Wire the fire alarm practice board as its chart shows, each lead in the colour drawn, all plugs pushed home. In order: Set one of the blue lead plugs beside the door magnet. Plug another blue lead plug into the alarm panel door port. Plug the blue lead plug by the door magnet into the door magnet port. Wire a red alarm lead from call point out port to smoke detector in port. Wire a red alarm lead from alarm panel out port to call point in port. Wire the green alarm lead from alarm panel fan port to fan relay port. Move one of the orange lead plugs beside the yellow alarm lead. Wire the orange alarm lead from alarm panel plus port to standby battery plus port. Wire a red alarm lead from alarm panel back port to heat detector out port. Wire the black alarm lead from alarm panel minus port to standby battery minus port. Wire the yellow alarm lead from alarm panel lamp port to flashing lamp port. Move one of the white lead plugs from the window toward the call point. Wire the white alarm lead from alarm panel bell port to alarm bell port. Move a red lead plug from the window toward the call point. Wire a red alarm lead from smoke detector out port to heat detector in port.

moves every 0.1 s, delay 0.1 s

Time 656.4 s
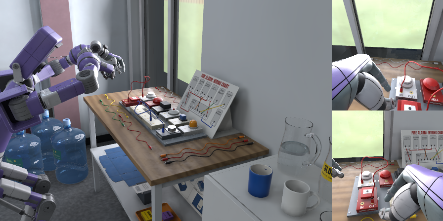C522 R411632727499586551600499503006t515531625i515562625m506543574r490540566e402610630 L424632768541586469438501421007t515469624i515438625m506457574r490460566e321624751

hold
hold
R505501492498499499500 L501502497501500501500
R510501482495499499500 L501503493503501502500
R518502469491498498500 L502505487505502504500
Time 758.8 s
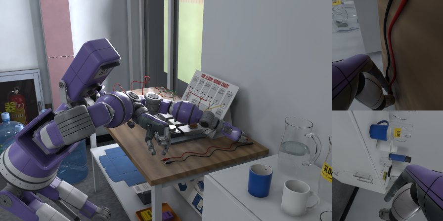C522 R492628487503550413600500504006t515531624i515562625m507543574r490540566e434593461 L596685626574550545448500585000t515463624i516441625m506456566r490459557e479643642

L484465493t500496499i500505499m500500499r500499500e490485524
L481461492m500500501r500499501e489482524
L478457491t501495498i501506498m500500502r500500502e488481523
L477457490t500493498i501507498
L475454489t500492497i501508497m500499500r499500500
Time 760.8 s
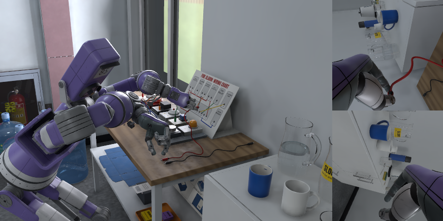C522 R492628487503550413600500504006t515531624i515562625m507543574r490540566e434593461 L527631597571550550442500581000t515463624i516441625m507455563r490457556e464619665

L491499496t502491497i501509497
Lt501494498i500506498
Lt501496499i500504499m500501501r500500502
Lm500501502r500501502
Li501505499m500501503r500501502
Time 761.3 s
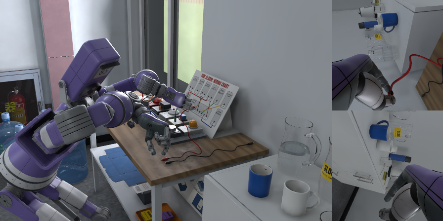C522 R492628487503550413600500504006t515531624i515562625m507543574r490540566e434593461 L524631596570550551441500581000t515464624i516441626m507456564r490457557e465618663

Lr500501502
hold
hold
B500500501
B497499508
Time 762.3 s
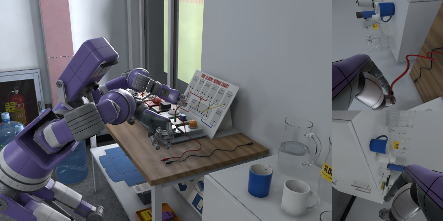C522 R495628499513550414599500515006t515531624i515562625m507543574r490540566e439593466 L515631611564550558432500574000t515464624i516441626m507456566r490458559e451618670

B478491572
B477490576
B476490577
B477490574
B478491570
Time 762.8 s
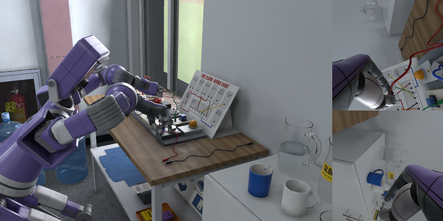C522 R496628530535550421591500541006t515531624i515562625m507543574r490540566e452593482 L485630643546550573415500553000t515464624i516441626m507456566r490458559e410618682

B480492564
B483493555
B487495543
B490496533
B495498518
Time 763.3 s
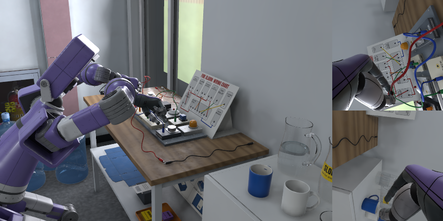C522 R492628552551550430581500559006t515531624i515562625m507543574r490540566e458593498 L458630660530550581406500534000t515464624i516441626m507456566r490458559e373618684

hold
hold
hold
hold
hold
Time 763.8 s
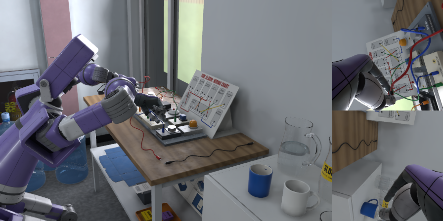C522 R492628554552550431580500560006t515531624i515562625m507543574r490540566e459593500 L455631662528550582405500532000t515464624i516441626m507456566r490458559e368618683

hold
hold
hold
hold
R499505504
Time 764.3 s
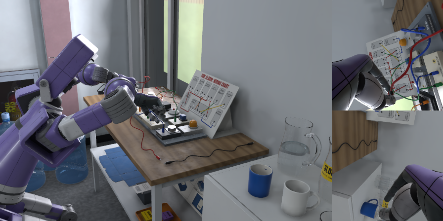C522 R492628554552550431580500561006t515531624i515562625m507543574r490540566e459593500 L455631662528550582405500532000t515464624i516441626m507456566r490458559e368618683

R499512510500501500500
R498522518
R497530525500502500500
R496537531500502500500
R496542535500503500500e511515550
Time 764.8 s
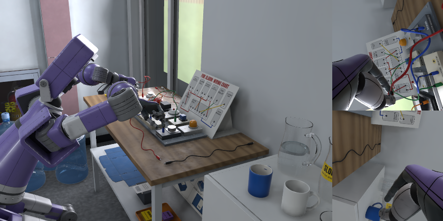C522 R491639563551550430581500559006t515531624i515562625m507543574r490540566e463596509 L455631662528550582405500532000t515464624i516441626m507456566r490458559e368618683

R496544536500503500500e505512554
R496545535500503500500e500509553
R496547531501503500500e497510550
R496546525501503500500e497516542
R497544517
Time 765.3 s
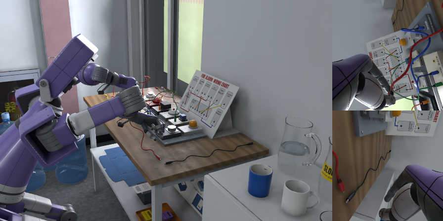C522 R488663581546550427585500553006t515531624i515562625m507543574r490540566e465602537 L455630662528550582405500532000t515464624i516441626m507456566r490458559e368618683

R499537510500501500500
R500527505
R500517502
R500508500
R500503499
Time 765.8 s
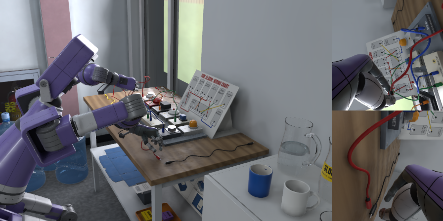C522 R488678585545550426586500552006t515531624i515562625m507543574r490540566e465613548 L455631662528550582405500532000t515464624i516441626m507456566r490458559e368618683

hold
hold
R500503500
R500507500
R500512499500500501500
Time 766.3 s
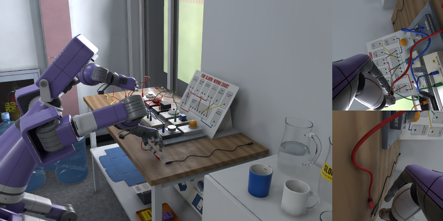C522 R488680585545550426586500552006t515531624i515562625m507543574r490540566e466614548 L455631662528550582405500532000t515464624i516441626m507456566r490458559e368618683

R500515499 Lt499495498m500500501
R499514499e500508504
R499511500501500500500e499503504
R500508500e500504502
R500505499
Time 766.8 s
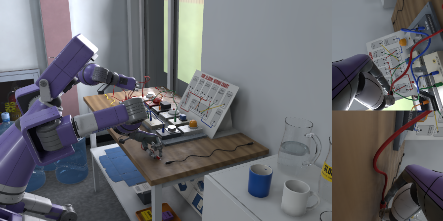C522 R487686584544551426586500552006t515531624i515562625m507543574r490540566e466617549 L455630662528550582405500532000t514463624i516441626m507456567r490458559e368618683

hold
hold
Rt501504499i501495499m500500499r500500499
Ri501496499m500500497r500500497
Lt501496499
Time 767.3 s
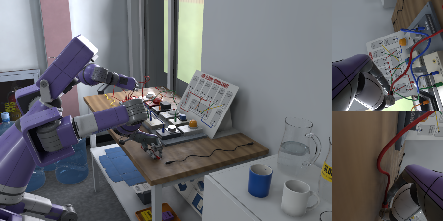C522 R487687584545551426586500552004t515533624i516561625m507543574r490540565e466618549 L455630662528550582405500532000t514463624i516441626m507456567r490458559e368618683

Rt500503499i500496499m500500497r500500497
Rt501504499i501495499m500500497r500500497
Rt500503500i500497499m500500497r500500497
Rt501503500i501496499m500500497r500500497
Rt501504499i501495498m500500497r500501497
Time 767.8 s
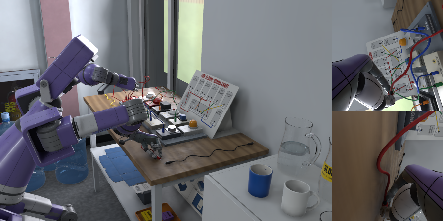C522 R487687584545551426586500552001t515535623i516559625m507544569r490540560e466618549 L455631662528550582405500532000t515463624i516441626m507456567r490458559e368618683

Rt501506498i501494498m500500497
Rt501509497i502491497m500500497r500501498 Lt501494498i501507497
R500497500t501513495i502486495r500501499 L501500501498499499500t501493498i501508497m500499499r500500499
R500494500t501513495m500501498r500501499 L501499501495497498500t501492498i501508497m500499498r500499498
R500488500t501511496i502488496r500501499 L502499502492494497500m500500497
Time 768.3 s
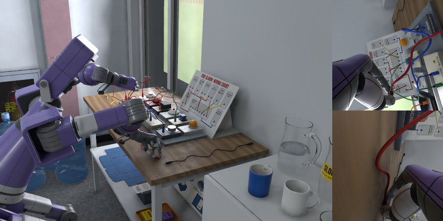C522 R487686584545551426586500552000t515537623i516558624m507544564r490542557e466618549 L455631662527552581405502531000t515463624i516441625m507456566r490458559e368618683

R500484500t501506498i501493498m500501498 L503499502490493496500m500500497r500499498
R501482500t501504499i501495499 L504499503489492495500
R500481501501500501500 L504498503488491494500
R500479503503501502500t500505499i501494498e499486493 L505498504486491494500
R500476505507502503500t500506499m500500501e498482491 L506498505486490494500
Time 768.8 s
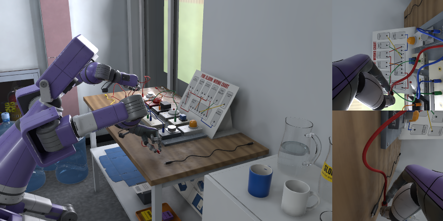C522 R487678584544552427585500552001t516536623i516558625m507545562r490543556e466613546 L457630663522564574402513517000t515463624i516441625m507455563r490457556e371619683

R500473510511502504500e500483485 L507498506486489493500
R499471513515502506500e500486484 L508499507485490493500
R500469514517502507500 L509498507485490493500
R500469514517502508500 L508499507485490494500
R500470513516502508500 L508498507485490493500
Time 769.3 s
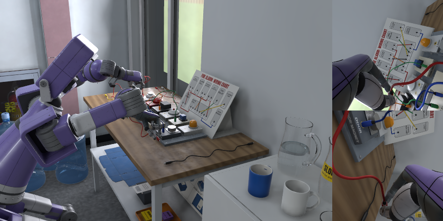C522 R487663591535573441588497548001t515536624i516558625m507545563r490543556e466605539 L461630666518581556404527490000t515463624i516441625m507455563r490457556e373620682

R500469513517503507500 L508498508485489493500
R500470513517503507500 L508499508485489493500e503499499
R500470513517502508500e498491487 L508499508485489493500e502500499
R500470514517502508500 L508499508485490493500
R500469514517502507500 L508499508485490493500
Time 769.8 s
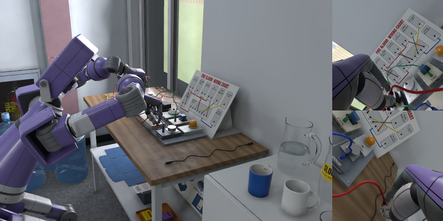C522 R486647599521592466590496543001t515536624i516558625m507545563r490543556e465600531 L465630670520592534413533463000t515463624i516441625m507455563r490457556e375621682

R500472513517502507500 L508499508485490493500
R500472515517503507500 L509500509485489494500
R500478522517503507500 L512500511485489494500
R499485532516502507500 L516500514485489493500
R497492541516502507500e499503519 L520500517485489493500
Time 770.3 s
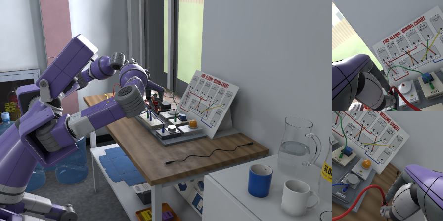C522 R486634610507600495593495537001t515536624i516558625m507545563r490543556e465599528 L471630674526596512426528438000t515463624i516441625m507455563r490457556e378624681

R497496546516502507500t502508497i501493498e498504524 L523501519485489493500
R497498548516502507500t502510497i501491498e498507526 L524500519485489493500t502490497i501508498
R497499548516502506500t502511496i502489496 L523500519485490493500t502489496i501510497
R497498549516502506500t502512496i502487495 L524500519485490492500t502487496i502512496
R497499548516502506500t502514495i503486494 L523501519486489493500t502486495i502515495
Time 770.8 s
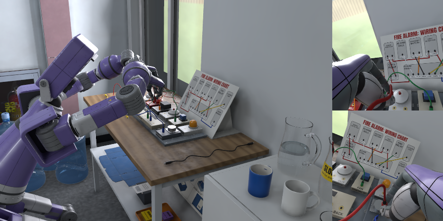C522 R483631636494597524595498533000t515537623i516558625m507545563r490543556e464602541 L484630683538592491443515419000t515462624i516441625m507455563r490457556e385625678

R497500547516502506500t502516494i503485494 L523502519486489493500t502485495i503517494
R497502545515502506500i502485494e493511525 L522504518486490493500t502483494i503519493e515499492
R497514535512502505500 L517516514490492495500e508506495
R498528523508501503500 L511528509494495496500e502513500
R500541510504501501500 L505541504497497498500
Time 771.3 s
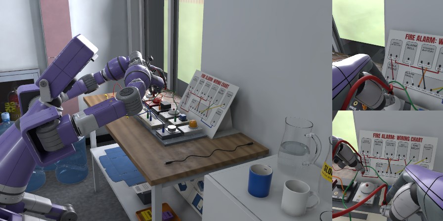C522 R481633658485588545596501529000t515537623i516557625m507545563r490543556e461609555 L494632691549584478458500409000t515462624i516442625m507455563r490457556e393626674

R500549503t502513496i502488496m500500499 L501548501t501488496i502513495
R500550500t501508498i501493498r500501499 L500549500t501493497i501508497r500500499
R500545500t501506498i501494498e505523496 L500544500t501492497i501509497
R500534500e503516497 L499534500
R500523500e501510500 L499523500t501491498
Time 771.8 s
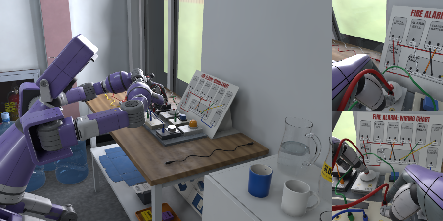C522 R481659661485586549596501529000t515536624i516558625m507545562r490544555e464622554 L496658692551583477461499408000t515463624i516442625m507455563r490457555e389639676

R500510500 L500510499
R500503499
L500501500
R500500500
hold
hold
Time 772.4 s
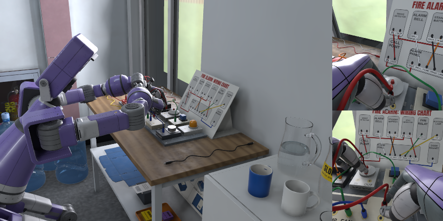C522 R481663661485586549596500528000t515536624i516558625m507545562r490544555e465625554 L496662692551583477461499408000t515463624i516441625m507455563r490457555e388642676

R500499500
L501499500
hold
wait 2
R499504502500500499500 L503504500500500503500
R498509503499500499500 L506509500500500505500
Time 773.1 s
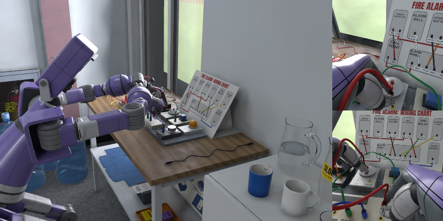C522 R481662661485586549596500528000t515536624i516558625m507545562r490544555e465625554 L496662692551583477461499408000t515463624i516441625m507455563r490457555e388641676

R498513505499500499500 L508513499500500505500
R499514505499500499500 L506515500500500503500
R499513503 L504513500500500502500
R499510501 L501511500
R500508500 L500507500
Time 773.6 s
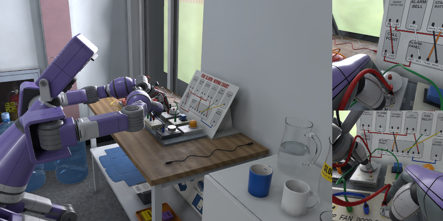C522 R481669663487587547596499529000t515536624i516558625m507545562r490544555e464628557 L499669692545586476460496408000t515463624i516441625m507455563r490457555e393642673

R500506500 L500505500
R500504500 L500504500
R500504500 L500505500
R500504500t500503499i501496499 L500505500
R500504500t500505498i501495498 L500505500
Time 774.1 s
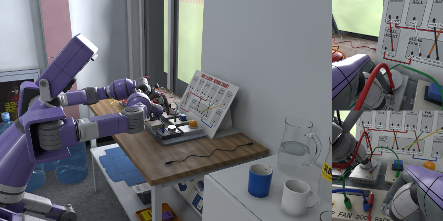C522 R480672663487587547596499529000t516541622i517554623m507545562r490544555e464630557 L499671692545586477460496408000t515463624i516442625m507455563r490457555e393643672

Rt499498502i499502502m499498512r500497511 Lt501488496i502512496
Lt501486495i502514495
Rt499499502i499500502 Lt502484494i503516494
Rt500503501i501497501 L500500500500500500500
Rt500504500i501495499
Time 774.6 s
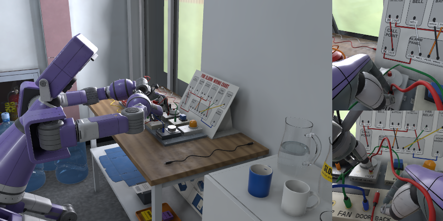C522 R480673663487587547596499529000t515539624i516555626m506543574r490541566e464630557 L499672692546586477460496408000t515462624i516442625m507455563r490457555e393644672

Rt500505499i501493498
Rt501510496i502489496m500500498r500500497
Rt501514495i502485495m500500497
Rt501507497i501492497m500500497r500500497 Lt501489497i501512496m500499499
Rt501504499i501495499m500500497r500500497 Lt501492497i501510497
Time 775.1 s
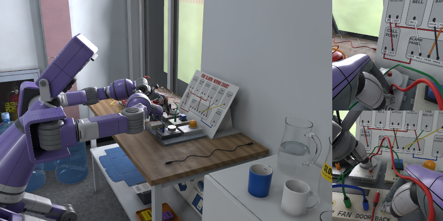C522 R480673663487587547596499529000t515542624i517552626m506543572r490541564e464630557 L499672692546586477460496408000t515462624i516442626m507455563r490457555e393644672

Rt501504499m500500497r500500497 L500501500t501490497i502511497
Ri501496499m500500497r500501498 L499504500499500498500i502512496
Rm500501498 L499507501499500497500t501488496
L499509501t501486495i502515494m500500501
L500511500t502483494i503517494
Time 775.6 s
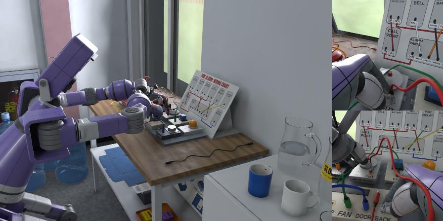C522 R480673663487587547596499529000t515541625i517552626m506544567r490542560e464630557 L499672692548584476460497408000t516463624i516442625m507454562r490457555e392645673

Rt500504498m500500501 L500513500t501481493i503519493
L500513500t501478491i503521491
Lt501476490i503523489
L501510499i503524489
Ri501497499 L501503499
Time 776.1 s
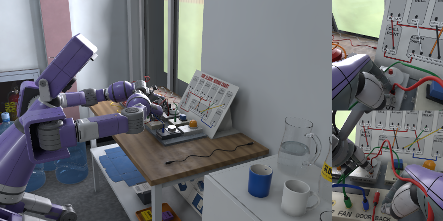C522 R480673662487587547596499529000t515540624i517551626m506544568r490542560e464630557 L499674692549584476460497408000t516462624i520443626m507454563r490457555e391646673

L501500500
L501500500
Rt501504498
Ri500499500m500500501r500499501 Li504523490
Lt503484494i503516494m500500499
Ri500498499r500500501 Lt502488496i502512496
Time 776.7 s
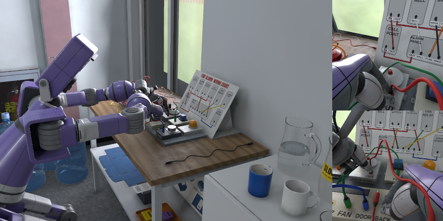C522 R480673663487587547596499529000t515539624i518550625m506544568r490542560e464630557 L499674692548584476460496408000t514462624i516443625m507454563r490457555e391646673

Rt500504499i500498499 Lm500501500
R500499500t500499500i500502500m500500502r500500502 L500499500t501493498i500507497m500500502r500501503
R501495498t500492501i499509501m500500504r500499504 L499496501t501501500i499500499m499501505r500501505
R502489494t500489500i499512500m500500505r500499504 L495489503t501505500i499496499m499501510r501504508
R500483489i498509500 L491481502t501505500r500502507
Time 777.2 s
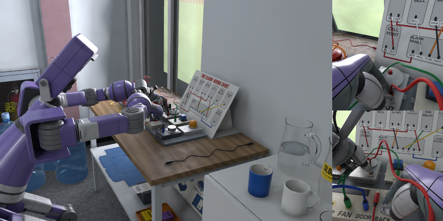C522 R481672662487587547596499529000t515538624i517555626m506544571r490541563e464630556 L499673692548585476460496408000t514464624i516441625m507455565r490458558e391646673

R495478483t500496500 L488478495r500500505
R491475476 L488475487m500500502
R486473472t500501501e508481476 L489472479i500500501m500500502
R484468473 L490468477e496487504
R488459479t500501500i500499500 L492458483e501480502
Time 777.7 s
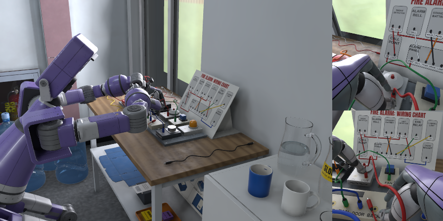C522 R477660652487587548596499528009t515530624i516563626m506544575r490540566e468624547 L493661688548584476460497408006t515468624i515438625m506456574r490459566e387642676

R493451487 L494449491e505475500
R497448492t500501500 L496446496e507472498
R498451494 L496450498
R499463495 L497462499
R499476497 L499475499
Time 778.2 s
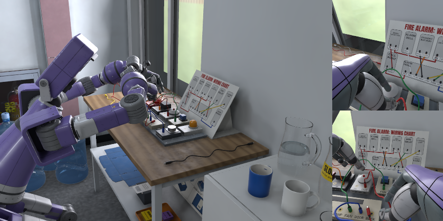C522 R474638645487587548596499528007t515531624i516562626m506544575r490540566e467610541 L490638683548584476460497408006t515469624i515438626m506456574r490459566e389630676

R500489499 L500489500
hold
hold
hold
hold
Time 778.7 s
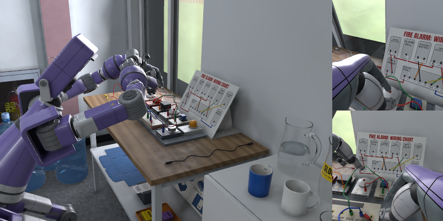C522 R473629644487587547596499529007t515532624i516562626m506544575r490540566e466607541 L489629682548584476460496408006t515469624i515438626m506456574r490459566e391626675

hold
L500501500
R500501500
hold
hold
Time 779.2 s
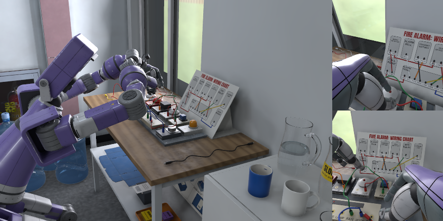C522 R473629644487587547596499529007t515532624i516562626m506544575r490540566e466608541 L489629682548584476460496408006t515469624i515438626m506456574r490459566e391626675

R502499494499500499500 L499501499502501501500
R504499486497499499500 L499503498505503503500
R507497475494499498500 L499505495508506505500
R510497466492498497500e502491476 L498507492511508507500
R510496460491498497500 L497508491514509508500
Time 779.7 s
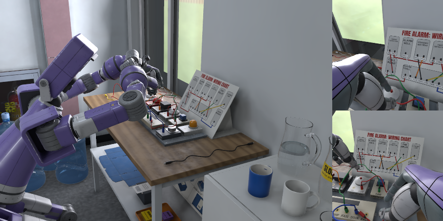C522 R475629638488589543596499529007t515532624i516562626m506544575r490540566e467607537 L489631681543588480456501410006t515469624i515438626m506456574r490459566e391626675

R511496457490498497500 L497508491515509509500
R511496457490498496500 L498509491514509509500
R511496457490497496500 L498510491514510509500
R512496457489497496500 L497509491515510509500
R512496456489498497500e497495472 L496509490515510510500
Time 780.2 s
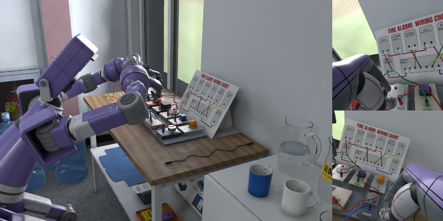C522 R481627615493596527594497534007t515532624i516562626m506544575r490540566e468604521 L487636677527596498440515421006t515469624i515438626m506456574r490459566e392626674

R511497457489498497500e495493472 L497510490514509509500
R511497456490498496500 L497510490515509509500
R511497456490498496500 L497511490515510509500
R512496457489498497500 L497510490514510509500e501495499
R512496457489498496500 L497511491514510510500
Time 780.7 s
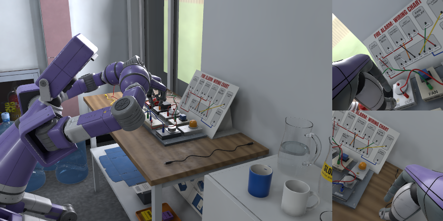C522 R487626591499600509593498538007t515532624i516562626m506544575r490540566e466603506 L484641673512597522424523439006t515469624i515438626m506456574r490459566e393625673

R511497459490498496500 L496510491514509509500
R510498462491498497500 L496512490514509509500
R509498467492498498500 L496513490515510509500
R506498475494499498500e493499484 L497514490514509509500
R504498482495499498500 L497514490513508508500
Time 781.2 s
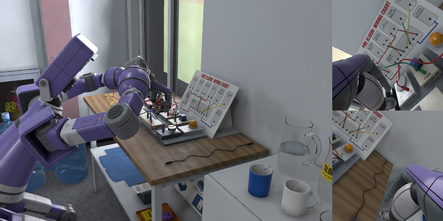C522 R493624569505600491591499542007t515532624i516562626m506544575r490540566e462605493 L482647669502589546411523460006t515469624i515438626m506456575r490459566e394624673

R504498485496499498500 L496515489513509508500
R504499486496499499500 L496515489513509508500
R504499485497500499500 L496516489513509509500
R504499485497500499500 L496516489513508509500
R504499486496499499500 L496515490513508508500e504499497
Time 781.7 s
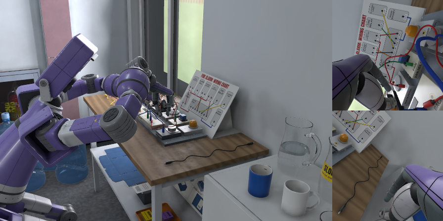C522 R496623560508598484590499543007t515532624i516562626m506544575r490540566e460605488 L480654664499574567403516481006t515469624i515438626m506456575r490459566e396626672

R504499486496499499500 L496516490513509508500
R503500486497499499500 L496516491513509508500
R503500486497499499500 L496518492512508508500
R503499489497500499500 L497518496509506506500
R502499493498500499500 L498520500506504504500
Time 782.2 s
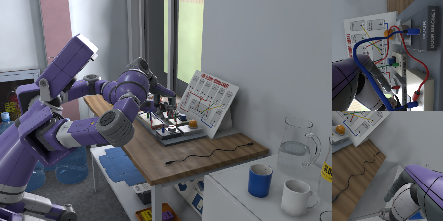C522 R498623552510597479589500545007t515532624i516562626m506544575r490540566e458606484 L478662659501556583400504498006t515469624i515438626m506456575r490459566e398627670

R501500497 L499516504503502502500
L500512504
L500506503
hold
R500500500
